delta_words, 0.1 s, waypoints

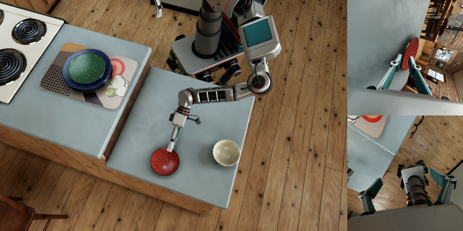R -102 923 1006, 0 100 0, -44 0 90, 144. L -16 1260 413, -32 50 -81, -18 -87 -46, 23. Camera 1288, 0 91 42, 100 0 0

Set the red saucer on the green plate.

R right 0 open 1 L left 2 down 2 near 4 tipaway 0 open 1
